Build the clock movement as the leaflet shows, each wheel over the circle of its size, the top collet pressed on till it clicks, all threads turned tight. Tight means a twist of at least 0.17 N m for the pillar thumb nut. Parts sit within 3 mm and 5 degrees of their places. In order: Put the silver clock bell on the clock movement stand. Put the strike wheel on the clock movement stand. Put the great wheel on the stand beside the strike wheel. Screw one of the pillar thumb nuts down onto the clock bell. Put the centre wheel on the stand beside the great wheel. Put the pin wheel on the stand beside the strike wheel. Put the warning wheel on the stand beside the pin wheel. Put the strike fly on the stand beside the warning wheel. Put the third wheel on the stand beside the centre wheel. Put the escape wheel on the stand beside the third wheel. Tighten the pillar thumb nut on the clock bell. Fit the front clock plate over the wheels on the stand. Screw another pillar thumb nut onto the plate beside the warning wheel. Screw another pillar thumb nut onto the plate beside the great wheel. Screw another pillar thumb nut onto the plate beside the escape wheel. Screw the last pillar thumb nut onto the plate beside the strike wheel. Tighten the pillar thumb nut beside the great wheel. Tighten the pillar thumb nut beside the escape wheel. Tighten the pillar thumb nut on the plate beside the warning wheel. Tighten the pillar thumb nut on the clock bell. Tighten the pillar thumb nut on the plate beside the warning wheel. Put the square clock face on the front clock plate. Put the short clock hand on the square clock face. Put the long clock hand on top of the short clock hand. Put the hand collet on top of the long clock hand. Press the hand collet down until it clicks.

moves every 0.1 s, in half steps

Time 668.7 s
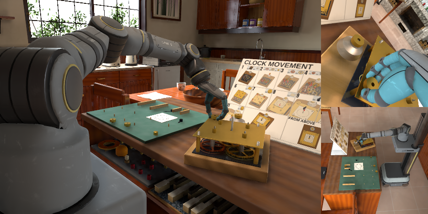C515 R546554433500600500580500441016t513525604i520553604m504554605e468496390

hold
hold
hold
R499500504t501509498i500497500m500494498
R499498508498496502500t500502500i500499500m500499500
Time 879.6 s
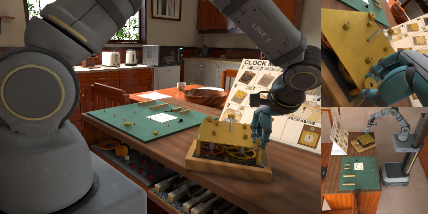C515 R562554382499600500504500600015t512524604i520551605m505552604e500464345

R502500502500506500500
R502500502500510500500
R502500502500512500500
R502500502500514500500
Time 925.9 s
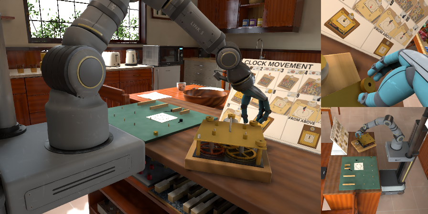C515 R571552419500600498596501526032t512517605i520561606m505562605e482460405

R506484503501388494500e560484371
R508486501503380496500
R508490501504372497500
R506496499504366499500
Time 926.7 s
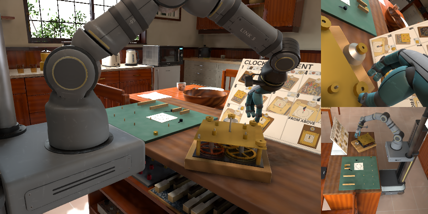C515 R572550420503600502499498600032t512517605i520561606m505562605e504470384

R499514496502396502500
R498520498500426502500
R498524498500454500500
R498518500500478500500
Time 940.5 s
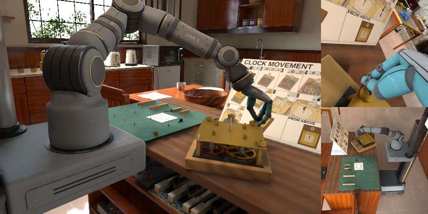C515 R575554419501600496596498473000t524539601i520541605m506543606e476478428

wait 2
Rt493521488
Rt494519490i494485493m498484490
Rt492505496i498498498m499496495
Rt490485502i500515502m501514500
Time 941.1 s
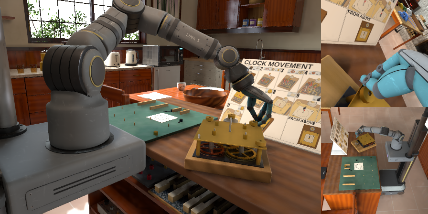C515 R575554419501600496596498473000t526538600i519540605m505543606e476478428

Rt489475503i501525503m500519500
Rt490476503i500522502m500519499
Rt491478503i499514500
Rt490485501m500505499
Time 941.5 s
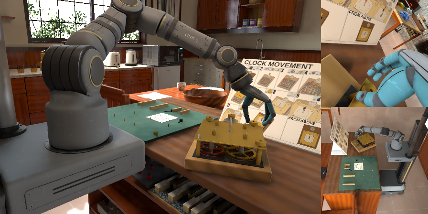C515 R574554419500600496596498473036t515515603i519563607m505563605e475478428

Rt493494500i500501499m500501500
Rt499501500
Rt501504501
R500494500t502504501
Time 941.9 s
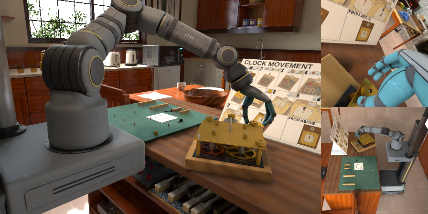C515 R574554419500600496596498473038t512513604i519563606m505563605e475478428

R498478500t501503501i501499499
R496462499
R496450499t500502500
R498452500
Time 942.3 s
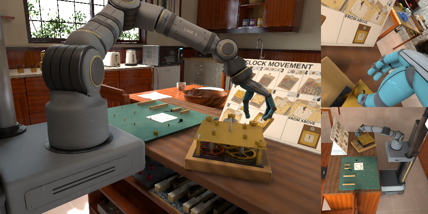C515 R574548419501600496596498473035t513516604i520562605m505563605e474476427

R500466500
hold
hold
hold
hold
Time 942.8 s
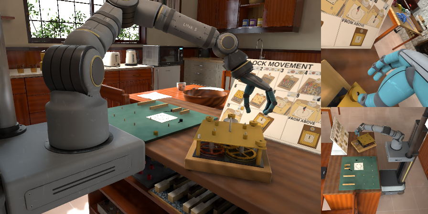C515 R574545419500600496596498473034t513516604i520562605m505563605e473474427

Rt500496500i500505500m500504500
Rt500490500i500510500m500510500
Rt500485500i500515500m500515500
Rt500482500i500517500m500517500
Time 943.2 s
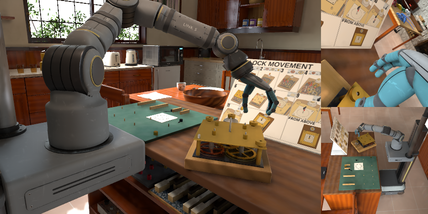C515 R574545419500600496596498473056t512506605i521574605m505574605e473474427

Rt500481499i499517499m500518500
Ri499510499m500513500
Ri500507499
hold
hold
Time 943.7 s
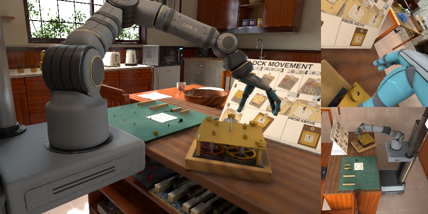C515 R574545419500600496596498473081t512490603i520590604m506589605e473474427

hold
R500478500t500506501i500498501m500498500
R497462508500498500500t500512501i500492501m500492500
R484462542500486502500t500516501i500488501m500488500
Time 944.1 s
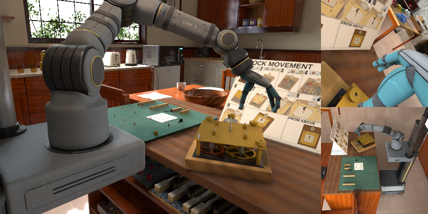C515 R573542420500600496596498473075t513497604i520584605m506585605e472474426

R466480584500472502500t500513500i500488500m500488500
R449504622502460502500t500512500i500489500m500488500
R440520645502454500500t500507500i500488500m500488500
R435530653502450500500t500507500i500497500m500498500
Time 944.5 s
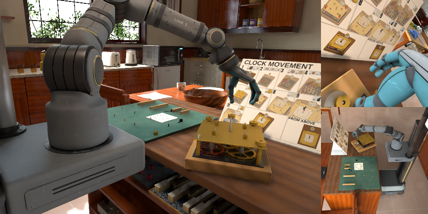C515 R567541435500600496600499490050t513510604i520572605m505572605e466471426

R435534657502450500500t501521497i499491500m500492499e470508512
R434536659502448502500t500502500i500497500m500496500e478512513
R434538659504450503500t501510498i499492499m500492499e486518516
R435536657504450503500t500492501i501500500m500499500
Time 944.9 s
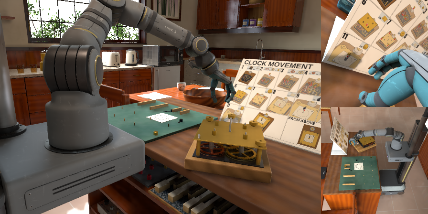C515 R555548464501600497598500521032t513520604i520564605m505565605e462473428

R435536657504450501500i500501500
R433536656502448500500
R435536657502448502500i500501500
R435536657502448502500t500498500
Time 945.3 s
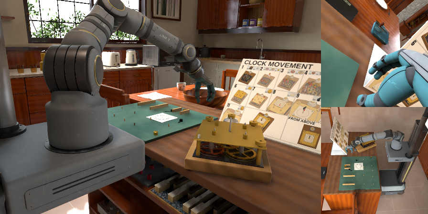C515 R546553486501600498590500544039t513514604i520566605m505566605e463478431

R437536657504450503500
R437536653504450503500
R441536641504454503500
R455540607504464503500
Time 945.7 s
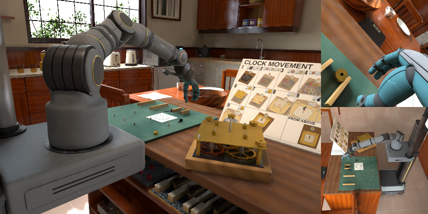C515 R535559513500600499572501569040t513513604i520566605m505566605e468488436

R471542569502476502500
R487532535
R496518514
hold
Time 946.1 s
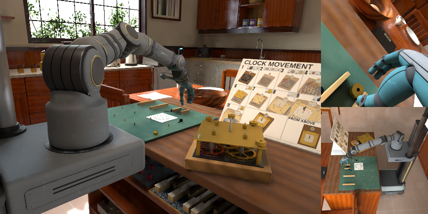C515 R532564519500600499567501574040t513513604i520566605m505566605e471496438

hold
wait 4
R503498496
hold
hold
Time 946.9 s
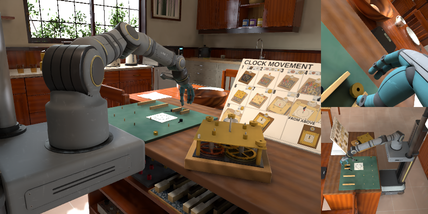C515 R532564519500600499567501574040t513513604i520566605m505566605e472496438

hold
hold
R500512498
R501524496502500498500
R501534496
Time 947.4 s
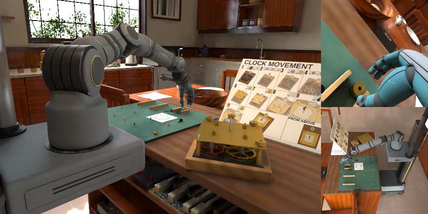C515 R532566519500600500567500574040t513513604i520566605m505566605e472497438

R500536498
R500534498
R500530498
R500520498
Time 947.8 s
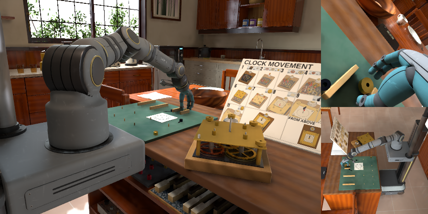C515 R532572519500600500567500574040t513513604i520566605m505566605e472499438

hold
hold
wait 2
Rt500505500i500495500m500496500
hold
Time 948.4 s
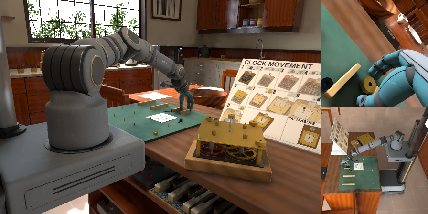C515 R532573519500600500567500574039t513514604i520565605m505565605e472500438

Rt500505500i500495500m500496500
Rt500504500i500495500m500496500
Rt500504500i500495500m500496500
Rt500504500i500495500m500496500
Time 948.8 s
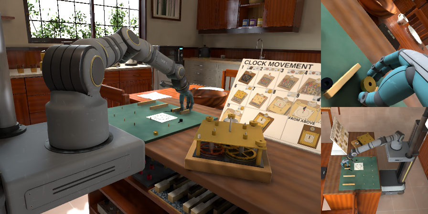C515 R532573519500600500567500574028t513519604i520558605m505560605e472500438

Rt500504500i500495500m500496500
Rt500504500i500495500m500496500
Rt500504500i500495500m500496501
Rt500499500i500500499m500496501
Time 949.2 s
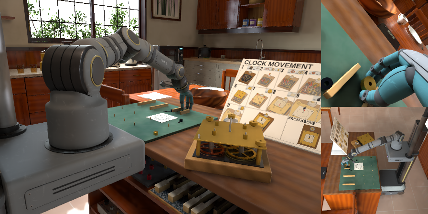C515 R532573519500600500567500574021t513522605i520554606m505555605e472500438

Ri500500499m500495500
Rm500494500
Rt500505499i499498500m500498499
Rt500511497i499496499m500498498
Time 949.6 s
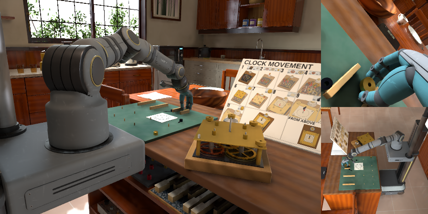C515 R532573519500600500567500574021t513520605i520554605m505551606e472500438

Rt501516496i499494499m500497497
Rm500495498
Rt501512497i499494498
Ri499493498
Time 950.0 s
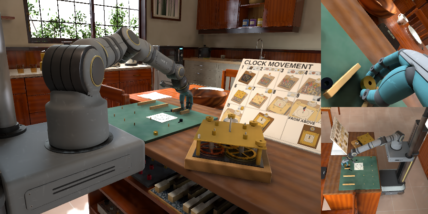C515 R532573519500600500567500574017t513524604i520554605m506552605e472500438

Rm499494498
hold
hold
R502480500
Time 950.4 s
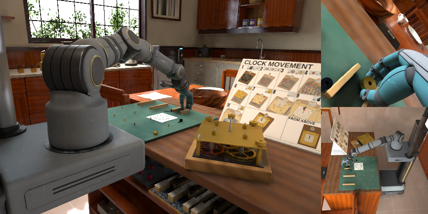C515 R532573519500600500567500574017t513523604i520554605m505552605e472500438

R502458498e490482499
R506424487500498500500
R508400469500496500500
R521398432500490500500
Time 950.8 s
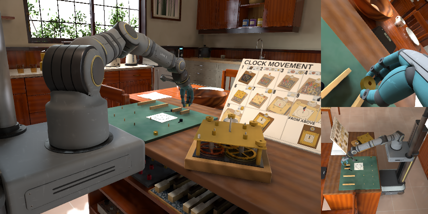C515 R533564517500600500566500575017t513523604i520554605m505552605e470494437

R530412397500486502500
R538436368500480502500t500513497i499492498
R540456352500478500500t501515496m500494497
R541466346500476500500i499491497m500493497
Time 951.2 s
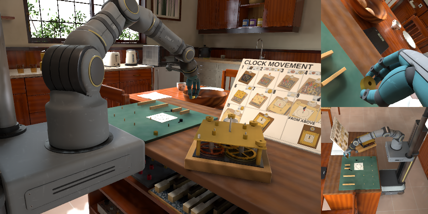C515 R538552500500600500560500580017t512523604i520553605m505552605e473474426

R541470344500476500500t501516495
R543470344498476500500i498491497e540432396
R543470342498476500500e531446401
R543472342500476500500e524456410
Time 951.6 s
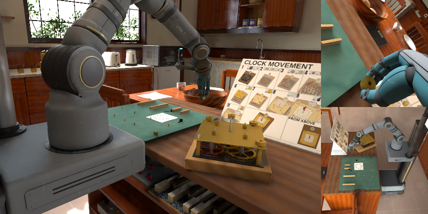C515 R544547475501600500549500587017t512523604i520553605m505552605e480462410

R543472344500476502500
R542472350500476502500
R539474362500478500500
R534478385500482500500
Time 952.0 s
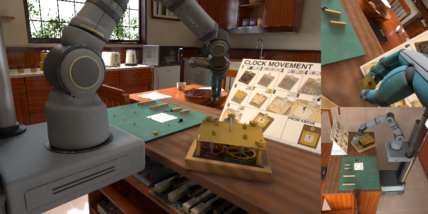C515 R551543452500600500537500593017t512523604i520553605m505552605e483457397

R526484413500486500500
R515492448
R507496475
hold
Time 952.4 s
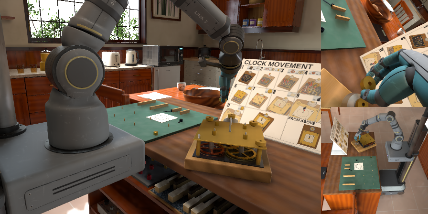C515 R554541441500600501532499595017t512523604i520553605m505552605e484456393

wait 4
R500500500
hold
hold
R500500500 B499503500
B497512500
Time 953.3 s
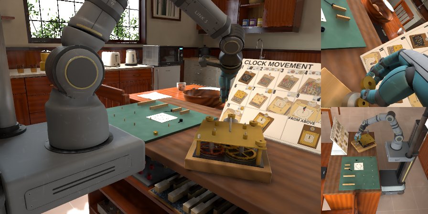C515 R554541440500600500531500595017t512523604i520553605m505552605e484456393

B494526500
B491540501
B489551501
B487558501
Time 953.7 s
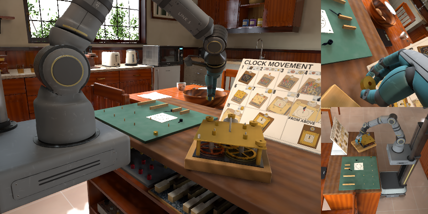C515 R544541447500600500531500595017t512523604i520553605m505552605e472456402

B486563500
B486564501
B487561501
B488555501
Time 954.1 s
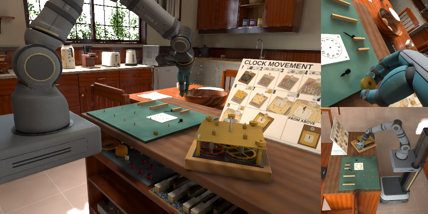C515 R520541465500600500531500595017t512523604i520553605m505552605e450456417

B490546500
Rt502515496m500494498 B493534500
B496520500
hold
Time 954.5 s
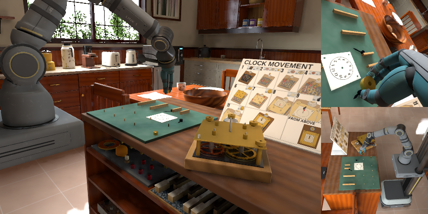C515 R507541474501600500531500595017t512523604i520553605m506552605e438456426

hold
hold
hold
hold
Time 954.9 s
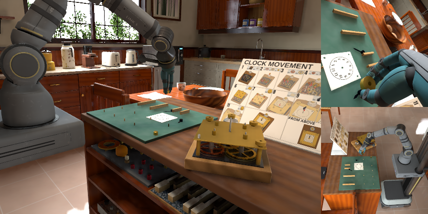C515 R508541474500600500531500595017t513523604i520553605m506552605e438456426

hold
hold
R505500480500498500500
R510500457500494500500
R521498418500488500500
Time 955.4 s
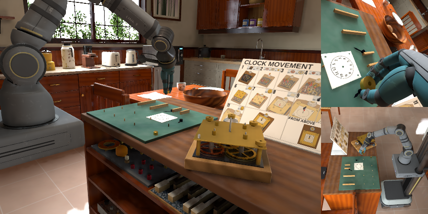C515 R508541472500600500530500595017t513523604i520553605m506552605e438456426

R530498387500482500500
R536498360500480500500
R538500344500478500500
R539500336500476500500
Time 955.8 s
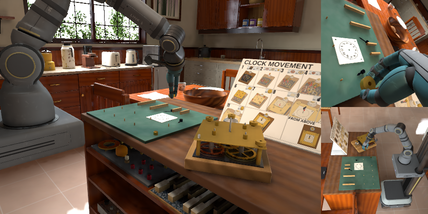C515 R513541452501600500520500598017t513523604i520553605m506552605e442457420

R541500336500476500500
R541500334500476500500
R541500336500476502500
R539500334500476502500
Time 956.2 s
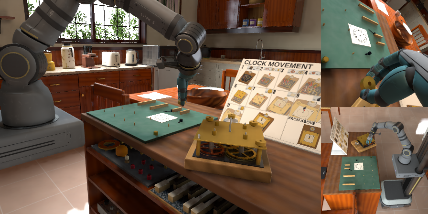C515 R519541426501600501507499600017t513523604i520553605m506552605e451462413

R539500336500476500500
R536504341500476500500
R534512355500478500500
R525528394498484500500
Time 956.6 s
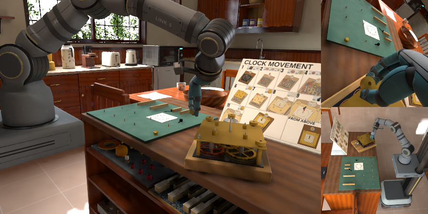C515 R525542401500600501494499600017t513523604i520553605m506552605e461473402

R515542437
R506536475
hold
hold
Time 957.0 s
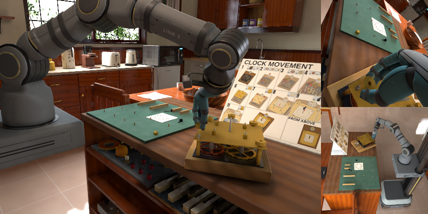C515 R527547393500600500490500599017t513523604i520553605m506552605e464479398

R500502500500500500500
hold
hold
hold
R502502502
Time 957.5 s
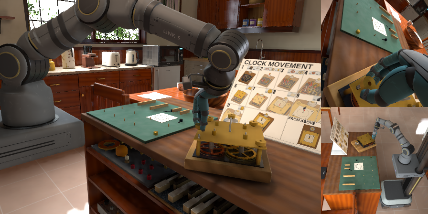C515 R527548393500600500490500599017t513523604i520553605m506552605e464479398

R501506504
R501510506
R501512508
R501512508e507506509
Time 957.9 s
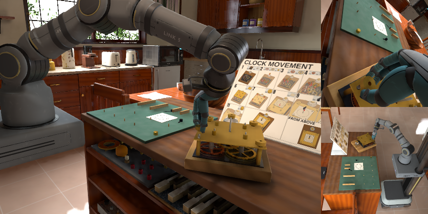C515 R527549393500600500490500599017t513523604i520553605m506552605e465480398

R501514506500500502500
R499514504
R499514504
R499514504
